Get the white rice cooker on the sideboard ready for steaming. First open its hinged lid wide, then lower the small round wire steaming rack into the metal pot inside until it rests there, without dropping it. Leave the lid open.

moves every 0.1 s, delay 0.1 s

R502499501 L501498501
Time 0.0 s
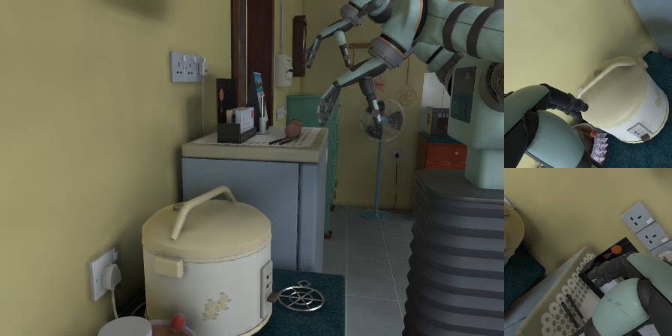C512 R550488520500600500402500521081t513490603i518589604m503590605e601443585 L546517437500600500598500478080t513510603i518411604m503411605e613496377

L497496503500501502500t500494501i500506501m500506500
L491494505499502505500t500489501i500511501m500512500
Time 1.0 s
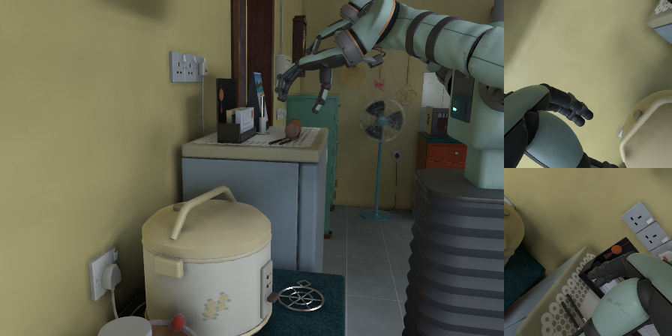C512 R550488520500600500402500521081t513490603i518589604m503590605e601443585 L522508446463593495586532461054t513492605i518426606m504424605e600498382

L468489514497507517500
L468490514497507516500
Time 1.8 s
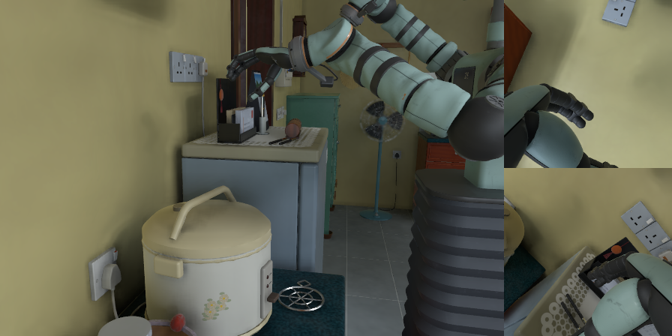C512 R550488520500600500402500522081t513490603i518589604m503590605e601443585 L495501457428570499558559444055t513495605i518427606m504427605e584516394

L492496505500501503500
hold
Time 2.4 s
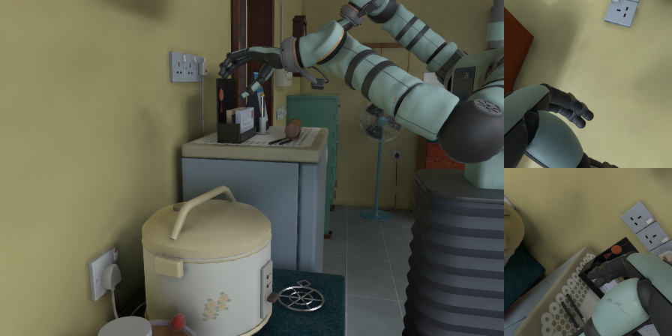C512 R550488520500600500402500522081t513490603i518589604m503590605e601443585 L492501458426567500556561443055t513495605i518427606m504427605e582517397

L503497501
hold
hold
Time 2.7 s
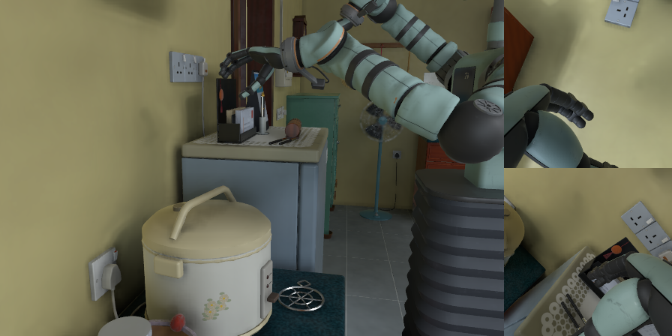C512 R550488520500600500402500522081t513490603i518589604m503590605e601443585 L492500458426567500556561443055t513495605i518427606m504427605e582517397

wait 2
L502500501
R502498501e501504499 L502503501e499505500
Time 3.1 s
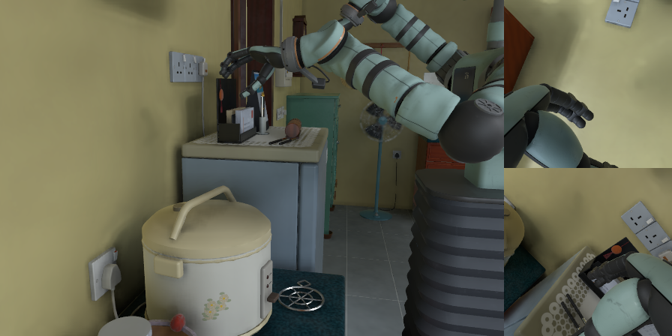C512 R550488520500600500402500522081t513490603i518589604m503590605e601443585 L492500458426567500556561443055t513495605i518427606m504427605e582517397

Re502506499 L501506502e499507500
Re503507498 L501508502e499509500
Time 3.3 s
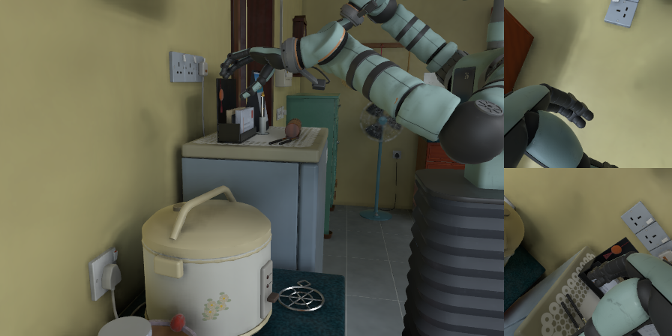C512 R550488520500600500402500522081t513490603i518589604m503590605e601444585 L492501458426567500556561443055t513495605i518427606m504427605e582518396

Re504507498 L501508501e499510499
Re503509498 L502512501e500512499
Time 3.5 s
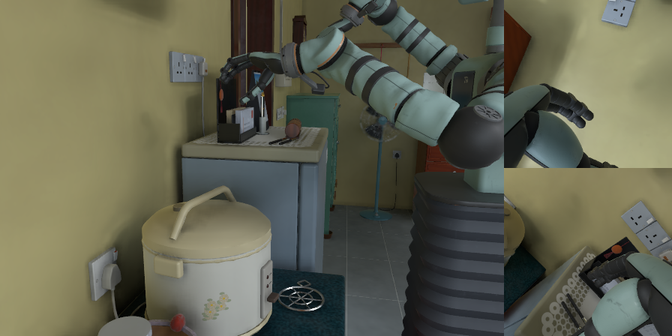C512 R550488520501600500402500521081t513490603i518589604m503590605e602445584 L492503458426567500556561443055t513495605i518427606m504427605e582520396

R502497501e504510497 L502513501e499514499
Re504510497 L502514501e499515499
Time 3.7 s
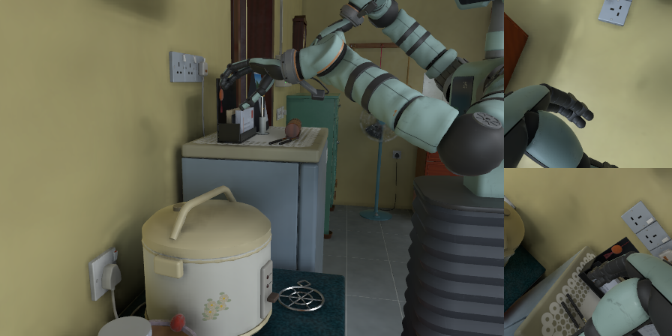C512 R550488520501600500402500521081t513490603i518589604m503590605e603447584 L492507458426567500556561443055t513495605i518427606m504427605e582523396

Re504512497 L502517501e499517499
Re504512496 L501517501e499518499
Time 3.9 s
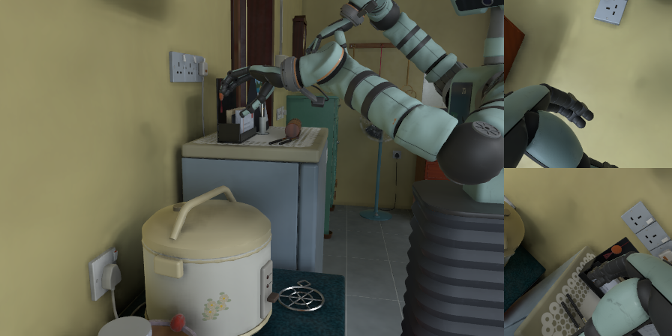C512 R550488520501600500402501521081t513490603i518589604m503590605e604449583 L492511458426567500556561443055t513495605i518427606m504427605e582526396

Re504513496 L501518501e499519499
Re504513496 L501519501e499519499
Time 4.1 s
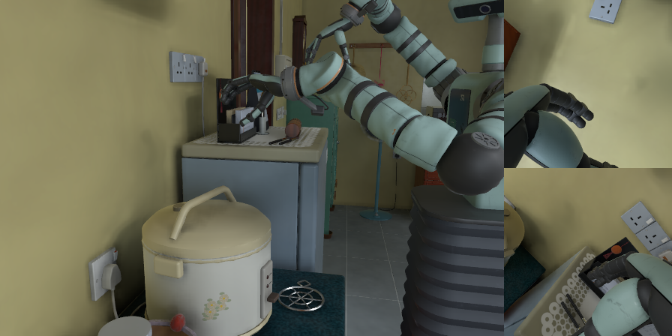C512 R550488520501600500402501522081t513490603i518589604m503590605e605452583 L492515458426567500556561443055t513495605i518427606m504427605e582530395

Re504513495 L502520501e499519498
Re504514495 L502520501e499520498
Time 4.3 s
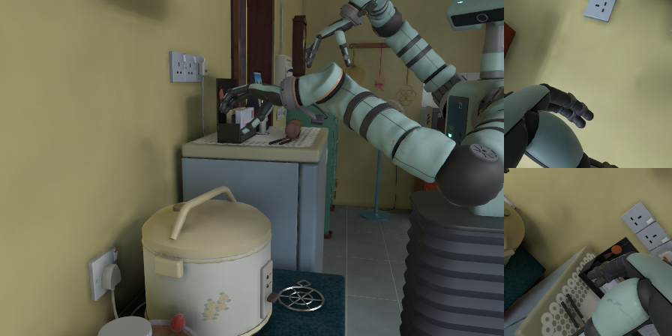C512 R550488520501600500402501521081t513490603i518589604m503590605e606455582 L492520458426567500556561443055t513495605i518427606m504427605e581534395

Re503514495 L501519501e498520499
Re503513495 L501519501e498519499
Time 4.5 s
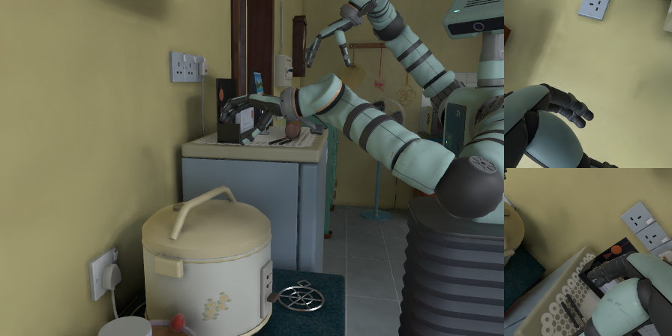C512 R550488520501600500402501521081t513490603i518589604m503590605e607458581 L492525458426567500556561443055t513495605i518427606m504427605e581539395

Re503513494 L502519501e499519498
Re502514494 L502518501e498519498
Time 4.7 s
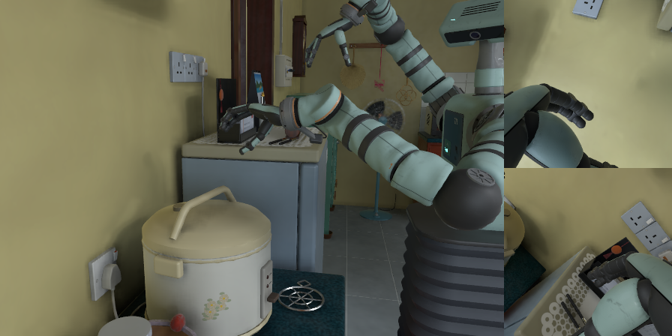C512 R550488520501600500402501521081t513490603i518589604m503590605e607461580 L492530458426567500556561443055t513495605i518427606m504427605e581543394

Re502515494 L502517501e498518498
Re502514493 L501515501e497516498
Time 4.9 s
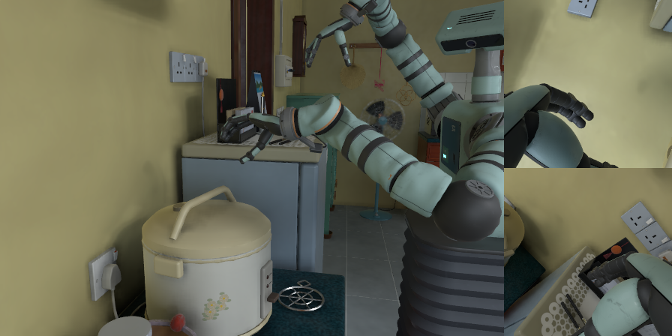C512 R550488520501600500402501522081t513490603i518589604m503590605e608464579 L492534458426567500556561443055t513495605i518427606m504427605e581547394

R502499501e502515493 L501514501e497516498
Re501515493 L502512501e497514498
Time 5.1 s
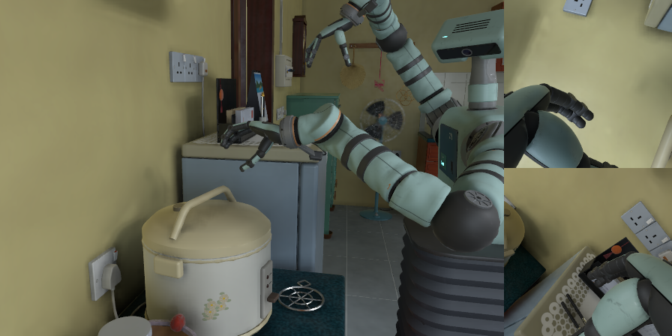C512 R550488520501600500402501521081t513490603i518589604m503590605e608467577 L492538458426567500556561443055t513495605i518427606m504427605e580551393

Re501512494 L502510501e498512498
R502499501e500509495 L502508501e499509499
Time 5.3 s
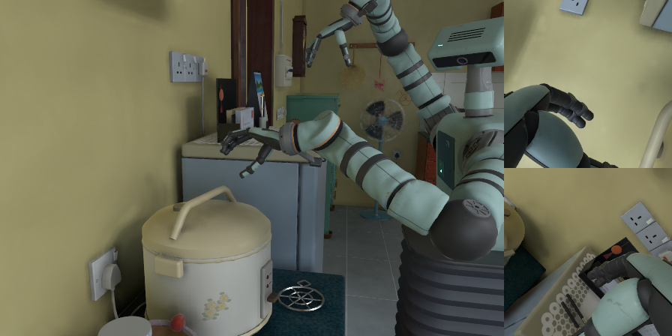C512 R550488520501600500402501521081t513490603i518589604m503590605e609470576 L492541458426567500556561443055t513495605i518427606m504427605e580554393

R502500501e499507496 L502506500e499507499
Re499506497 L502505501e499505499
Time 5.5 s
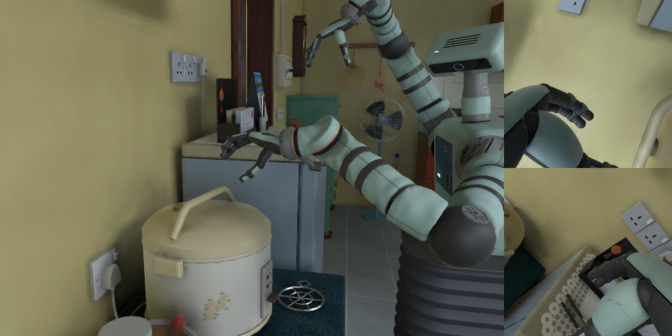C512 R550488520500600500402500521081t513490603i518589604m503590605e609472574 L492543458426567500556561443055t513495605i518427606m504427605e580556392

R501500502 Le500503499
L502500501
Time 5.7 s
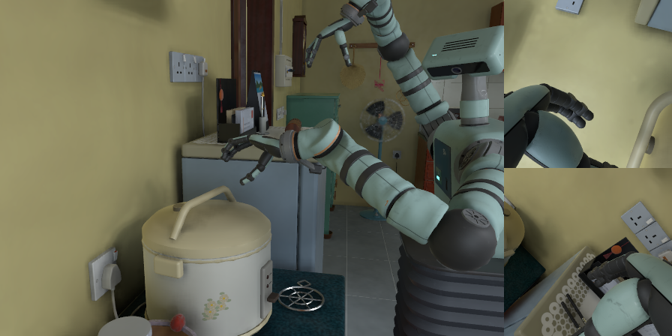C512 R550488520500600500402500521081t513490603i518589604m503590605e609473574 L492545458426567500556561443055t513495605i518427606m504427605e580557392

hold
hold
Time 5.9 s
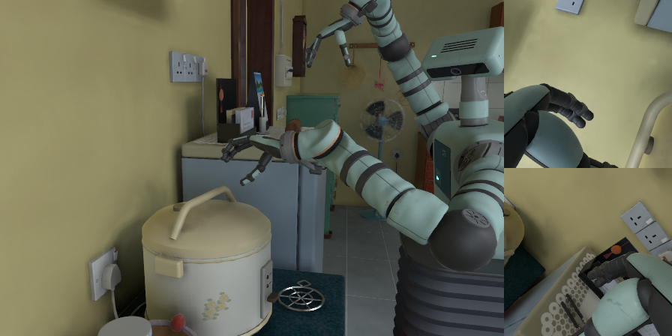C512 R550488520500600500402500521081t513490603i518589604m503590605e609473574 L492545458426567500555561443055t513495605i518427606m504427605e580557392

hold
L495505501500499500500t500496500i500504500m500506500
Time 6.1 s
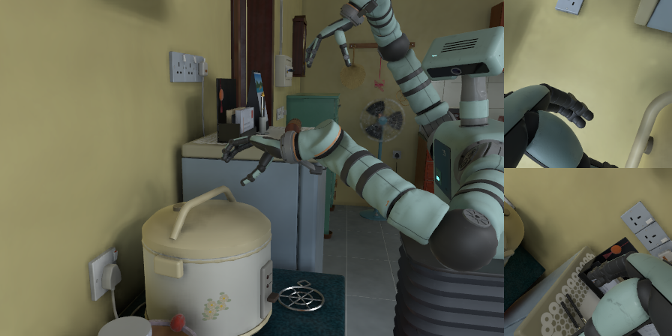C512 R550488520500600500402500521081t513490603i518589604m503590605e609473574 L492545458426567500555561443055t513495605i518427606m504427605e580557392

L488511501500498500500t500490500i500509500m500511500
L485514501500497500500t500490500i500510500m500510500
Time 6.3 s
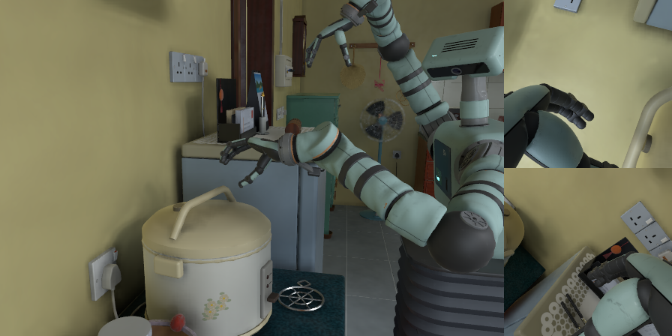C512 R550488520500600500402500521081t513490603i518589604m503590605e609473574 L491547458426567499556561444051t513493605i518429606m504430605e579558392

L485515500499497500500t500496500i500504500m500505500
R502499501 L485514500499498500500t500497500i500504500m500503500
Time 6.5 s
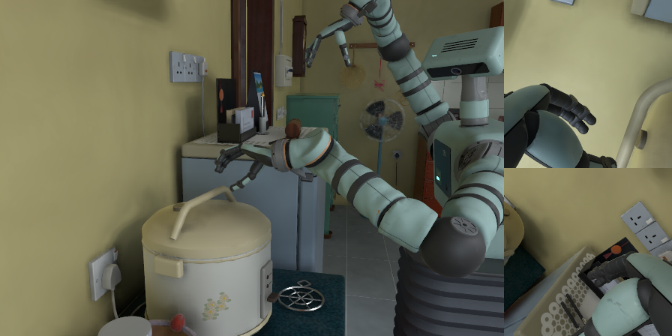C512 R550488520500600500402500521081t513490603i518589604m503590605e609473574 L487550458426568497558561445037t513486605i518436606m504437605e577561394

L485514500500498500500t500498499i500504499
L486514500t501488498i500510498m500505499
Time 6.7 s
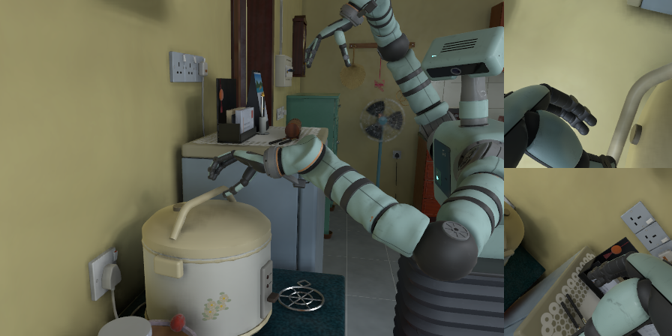C512 R550488520500600500402500521081t513490603i518589604m503590605e609473574 L483553458426568496558560445035t513485605i518437606m504438605e576563396

L486514500t500498500i500502500m500501500
L486512500i500497500m500499500
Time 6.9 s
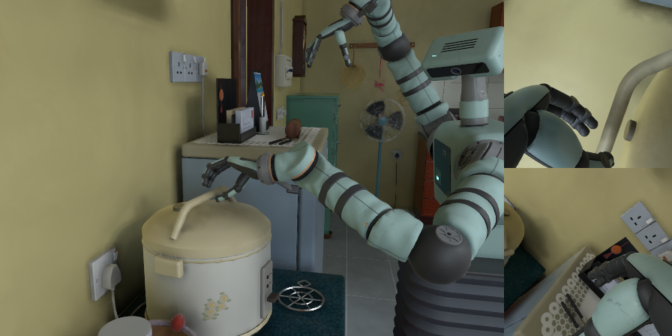C512 R550488520500600500402500521081t513490603i518589604m503590605e609473574 L480557458427568496559560446025t513480604i518443605m504440605e575565398

L488510500t499501501i500500501m500502501
L494507500t500493500i500508500m500509500
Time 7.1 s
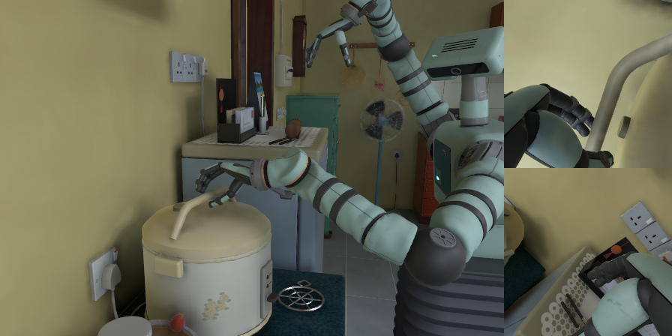C512 R550488520500600500402500521081t513490603i518589604m503590605e609473574 L476560458427568496559560446029t513481605i518440605m504439605e574567400

L498503500t500488500i500511500m500512500
L500501500t501488497i500506498m500504498
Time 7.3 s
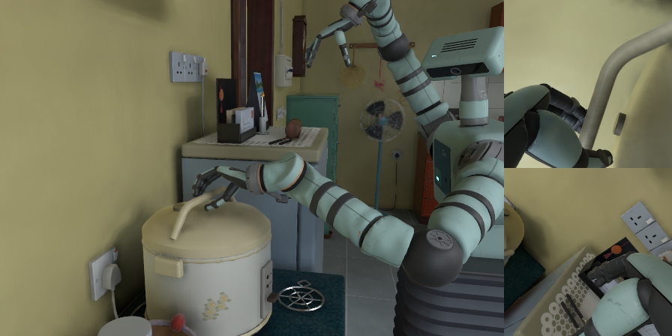C512 R550488520500600500402500521081t513490603i518589604m503590605e609473574 L475562458427568495559560446020t513478605i518445605m504445606e573568401

L500500500t500499500i500502500m500502500
L500500500t500499500i500501500
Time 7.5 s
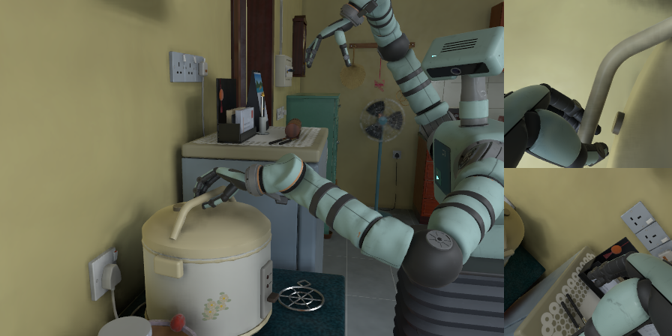C512 R550488520500600500402500521081t513490603i518589604m503590605e609473574 L475562457426568496559560446008t513470604i518450604m504449605e573568401

L501500500t501487495i499509497m500506498
Lt500500501i500501500m500502500
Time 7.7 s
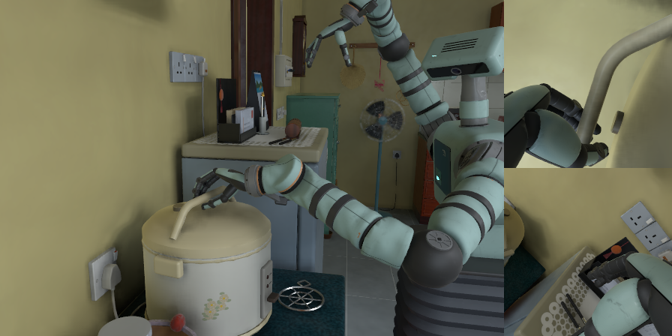C512 R550488520500600500402500521081t513490603i518589604m503590605e609473574 L474562457426568496559560446009t513471604i518450605m504449605e573568401

Lt500496498i500502499m500502499
Lt501486494i500508497m500505498
Lt504472484i499519491m500510495
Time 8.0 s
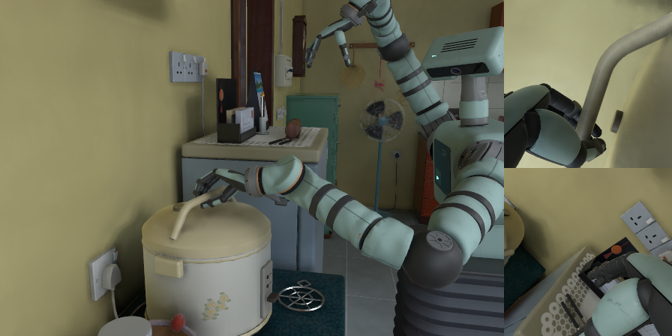C512 R550488520500600500402500521081t513490603i518589604m503590605e609473574 L474563457426568496559560446002t513467603i517453604m504452605e573568401

Lt504473484i499518491m500510495
Lt503477487i499516492m500506498
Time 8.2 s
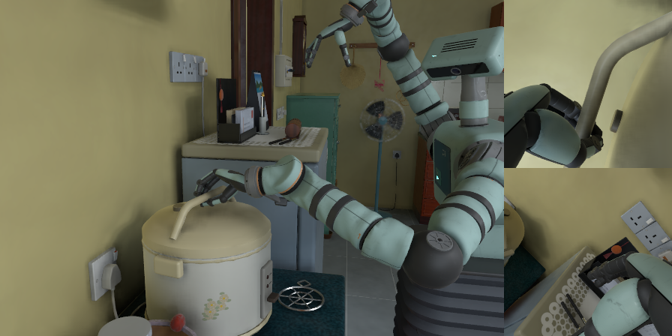C512 R550488520500600500402500521081t513490603i518589604m503590605e609473574 L474563457427568496559560446000t513462601i518456603m503457602e573569401

Lt504475485i499519490m501505498
L502493502t505474483i499519489
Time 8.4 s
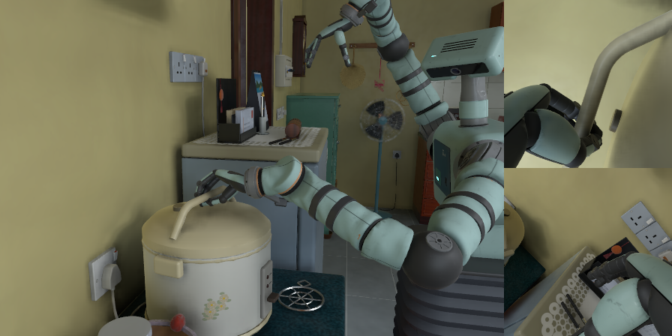C512 R550488520501600500402500521081t513490603i518589604m503590605e609473574 L474563457427568496559560446000t513462601i517456603m503458602e573569401

L502490501t505472482i499521488m501506497
L502487500502500500500m500506497
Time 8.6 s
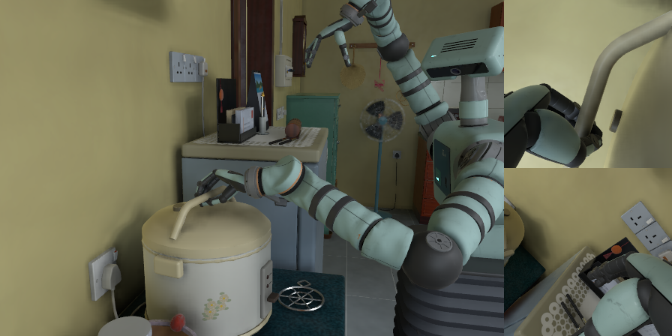C512 R550488520500600500402500521081t513490603i518589604m503590605e609473574 L474563457427568495559560446000t513462601i517456603m504459602e573569401

L502485500504500499500i499520489
L501484498507501498500t505471481m501506497
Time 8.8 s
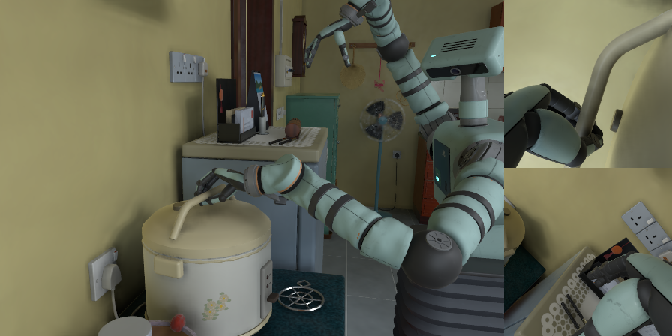C512 R549488520501600500402501521081t513490603i518589604m503590605e609473574 L474562457427568496559561447000t513462602i517457603m504460602e573568401

L501484496509501497500t505470481i499520489
L500484494511500496500i499521488
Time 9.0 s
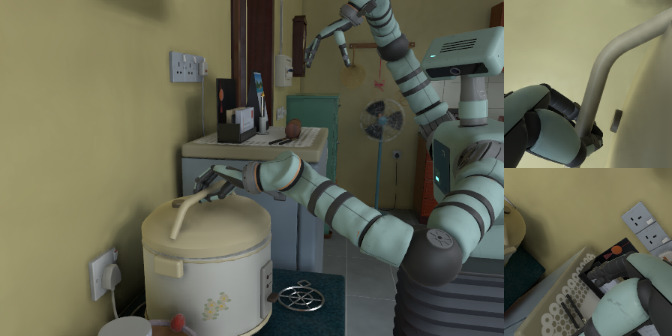C512 R549488519501600500402500521081t513490603i518589604m503590605e609473574 L473560456428569500560562450000t513462602i517457603m504460602e573566400

L499485492512500496500m499506496
L500488494507500498500
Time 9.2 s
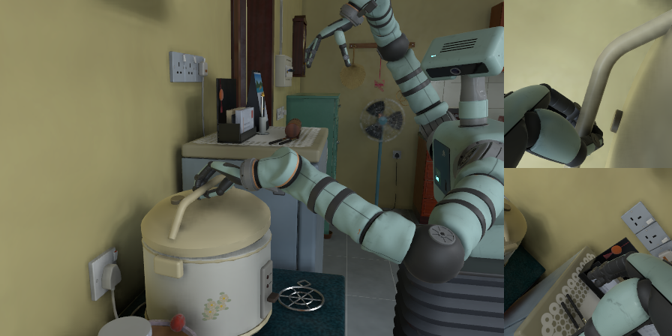C512 R550488520500600500402500521081t513490603i518589604m503590605e609473574 L473558454430572506562564455000t514462602i517456604m506461602e573565399

L502493498502500499500
hold
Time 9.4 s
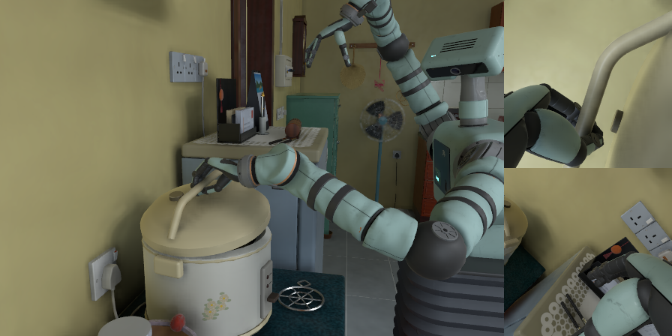C512 R550488520500600500402500521081t513490603i518589604m503590605e609473574 L472556453432573510564565459000t514462602i517456604m506461602e573563399

L503495501
L502496500501500500500t502477487i499517491m498504497
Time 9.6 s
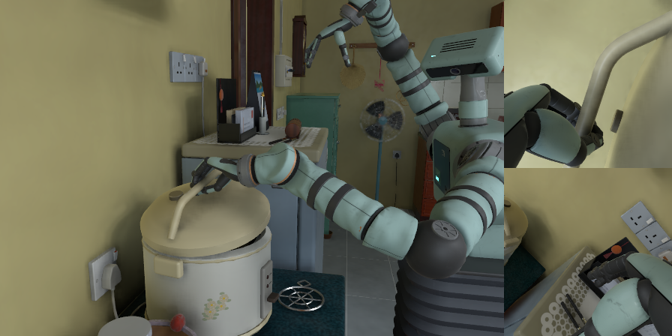C512 R550488520501600500402500521081t513490603i518589604m503590605e609473574 L472556453432573510564565459000t514462602i517456604m506461602e573563399

L501493497505500499500t501492496i500506497m499501499
L499488494509501498500t500501500i500499500m501500500
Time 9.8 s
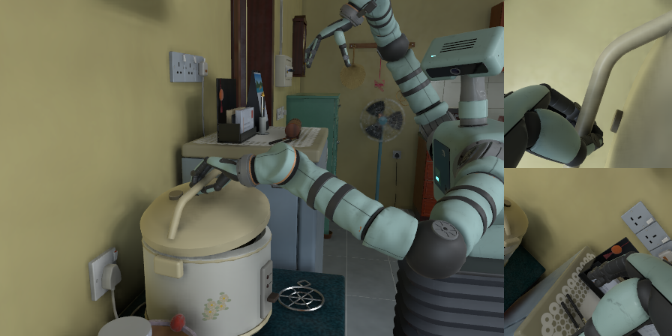C512 R550488520501600500402500521081t513490603i518589604m503590605e609473574 L472555453433573512564566460000t514462602i517456604m504460602e573563399

L497485489513501497500i500499500m502499500
L496483486515500497500t500501500i500498500m501498500
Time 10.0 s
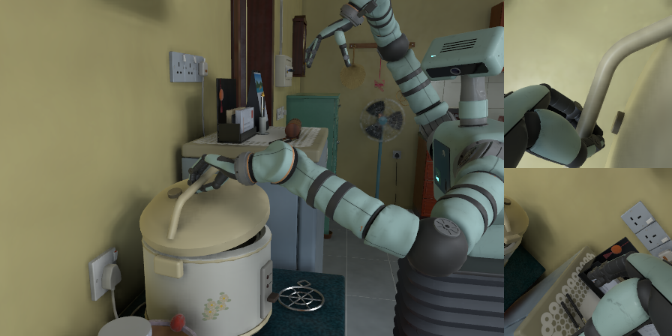C512 R550488520500600500402500521081t513490603i518589604m503590605e609473574 L471553451434573518565567465000t515465602i518455604m506460602e574562398

L495483485516500497500t499500499i500498500m501497500
L494484483517500496500t498501499i500498500m501495500
